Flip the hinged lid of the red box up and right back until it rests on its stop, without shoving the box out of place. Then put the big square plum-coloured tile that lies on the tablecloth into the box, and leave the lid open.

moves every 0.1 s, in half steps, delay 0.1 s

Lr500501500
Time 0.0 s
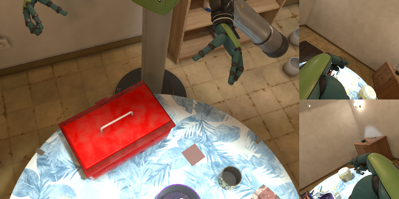C562 R425695427575536444452471417096t515488623i521606624m504606625r487607622l472604602e390752528 L549682372442533425422504562096t515512623i521394624m504394625r487393622l472396602e621723428

L489504498500504498500
L471510498497508495500
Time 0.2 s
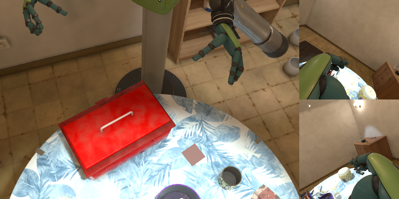C562 R425695427575536444452471417096t515488623i521606624m504606625r487607622l472604602e390752528 L549682372442533426422504563096t515512623i521394624m504394625r487394622l472396602e621723428

L448516495494514491500t500497501i500502501m500501500r500501500l500501501
L424522492493520487500t500492502i500504501m500502500r500502500l500502501
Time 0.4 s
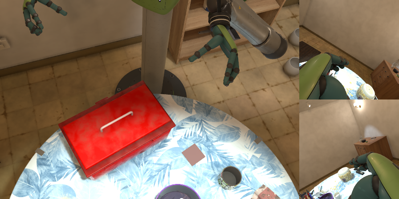C562 R425695427575536444452471417096t515488623i521606624m504606625r487607622l472604602e390752528 L545683372440534427425507565096t515512623i521394624m504394625r487394622l472396602e620724428

L410530492492524483500t500498500i500501500m500501500
L402534493490526484500t500499500i500501500m500503500r500502500l500501501
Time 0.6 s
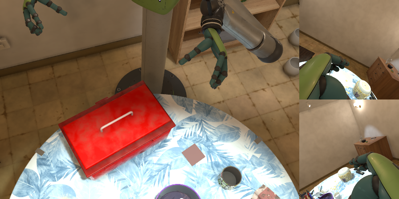C562 R425695427575536444452471417096t515488623i521606624m504606625r487607622l472604602e390752528 L536686371436535432431513571096t515507625i521398625m504395625r488396622l472397603e616726425

L399538498488526484500t500502499
L400540504488526484500t500500501i500501501m500503500r500502500l500501501e456528479
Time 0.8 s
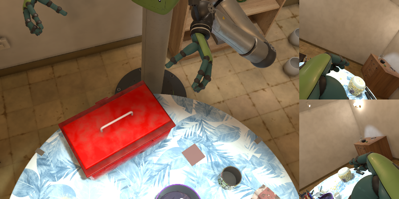C562 R425695427575536444452471417096t515488623i521606624m504606625r487607622l472604602e390752528 L525690371432537437439520577096t515508624i521397625m504396625r488397622l472397603e611730421

L404544511488524484500e460526484
L406550519488522484500t500499500i500502500m500502500r500502500l500501501e456532485
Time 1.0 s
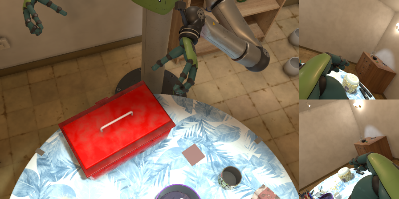C562 R425695427575536444452471417096t515488623i521606624m504606625r487607622l472604602e390752528 L514695372428539442448527581095t515508624i521397625m504398625r488398622l472399604e605733419

L409554524489520486500t500499500e455536490
L412556528489520486500t500498500l501500500e457536493
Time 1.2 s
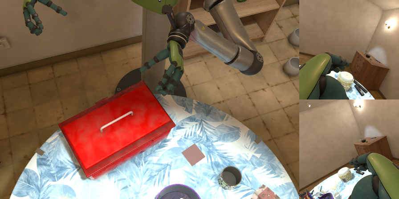C562 R425695427575536444452471417096t515488623i521606624m504606625r487607622l472604602e390752528 L503700374426540446457533584093t515507624i521399625m504399625r488399622l472399604e600736417

L415558533487518487500i500501500m500502500r500501500l500501500e458536497
L420560538487516487500t500498500m500501500l500501500
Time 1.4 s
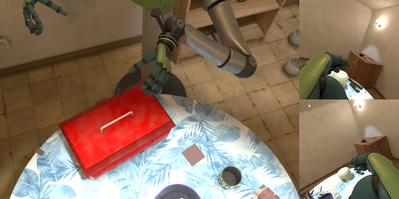C562 R425695427575536444452471417096t515488623i521606624m504606625r487607622l472604602e390752528 L496705377425542449463538585092t515507624i521400625m504399625r488399622l472401605e595740416

L424562546487516487500t500496501i500502501r500502500
L429564551487514487500t500498500i500501500m500501500r500501500l500501501
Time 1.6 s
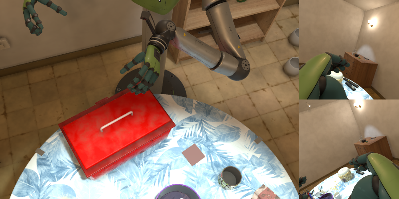C562 R425695427575536444452471417096t515488623i521606624m504606625r487607622l472604602e390752528 L485713383424543451472545585089t515505624i521400625m504400625r488400622l472402605e591744416

L435564556484512485500t500497500i500501500r500503500e461538507
L436568562484512485500t500492501i500504500m500503500r500505500l500504502e461536509
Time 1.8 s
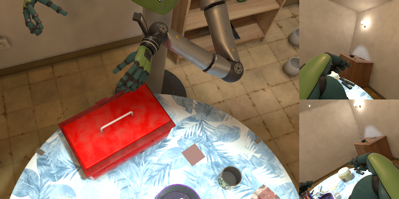C562 R425695427575536444452471417096t515488623i521606624m504606625r487607622l472604602e390752528 L478720389424545453478551583087t515503624i521402626m504401625r488401622l472401605e586749417

L445568566482508484500t500497500i500504500m500505500r500505500l500499500e460540515
L454568570480506482500t500498500i500505500m500506500r500504500l500503501e461542519
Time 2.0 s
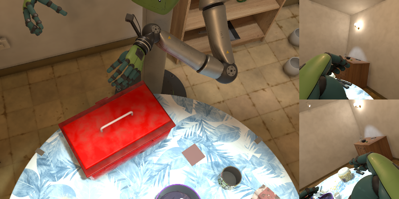C562 R425695427575536444452471417096t515488623i521606624m504606625r487607622l472604602e390752528 L471728396425546453485558580081t515499625i521404626m504403625r488404621l472404606e581753418

L462572576479502480500t500498499i500504500m500505500r500505500l500503501e460544523
L472572576477496479500t500497500i500504500m500505500r500505500l500505502e457544526
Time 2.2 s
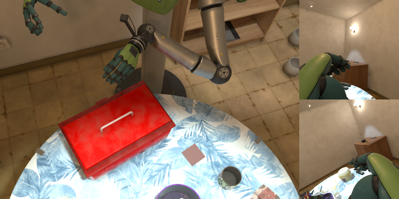C562 R425695427575536444452471417096t515488623i521606624m504606625r487607622l472604602e390752528 L467735404427547450490565575077t515498625i521407626m504407625r488407621l473406607e577758420

L472576568476490477500t500496500i500504500m500505500r500505500l500503501e451546529
L470578550478484474500t499496500i500504500m500505500r500504500e445542531
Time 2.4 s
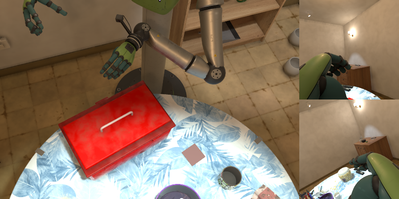C562 R425695427575536444452471417096t515488623i521606624m504606625r487607622l472604602e390752528 L464743412432548444494572569072t516496624i521409626m504410625r488410621l473410609e572763423

L469578534480482474500t500499500i500499500m500501500e443538531
L469576525480480476500t500491500i500504500m500502500e443534531
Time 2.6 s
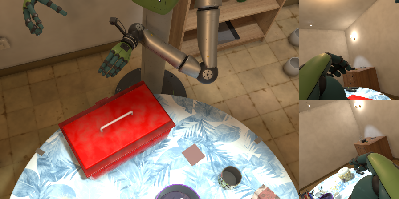C562 R425695427575536444452471417096t515488623i521606624m504606625r487607622l472604602e390752528 L461751416441549436497578562067t515494624i521412626m504413625r488413621l473413610e566768426

L472576521482476475500t500499500i500502500e442530534
L476574520486474474500t500495500i500503500m500502500e442528535
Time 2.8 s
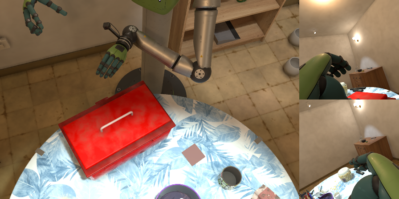C562 R425695427575536444452471417096t515488623i521606624m504606625r487607622l472604602e390752528 L458759419451549428500583556062t515490625i521413626m504413625r488413621l474413610e560771430

L481576515488474476500t500503500m500501500l499496499e451536548
L483578508489476478500e464540559
